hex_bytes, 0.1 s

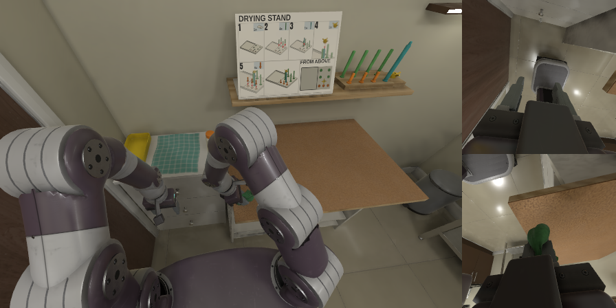R 55 655 333, 49 87 6, -11 0 99, 14. L -235 640 279, 0 100 0, 99 0 15, 60. Base. Camera 1538, 0 75 66, 100 0 0

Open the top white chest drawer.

800800800800800800EC88008008008008008005D77F3867802
